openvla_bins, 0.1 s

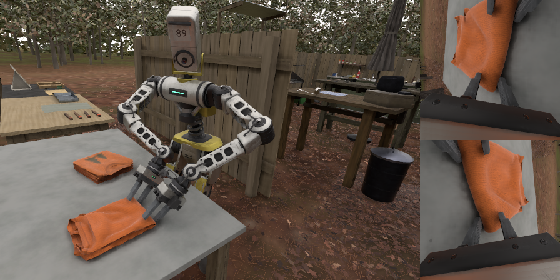R -286 227 877, -49 82 -29, -50 -54 -68, 38. L -202 265 788, -67 73 -9, 50 54 68, 38. Base. Camera 1347, 6 -93 -35

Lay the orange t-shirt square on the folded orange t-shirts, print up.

129 128 127 128 127 129 82 128 128 127 128 128 128 82 128 128 128
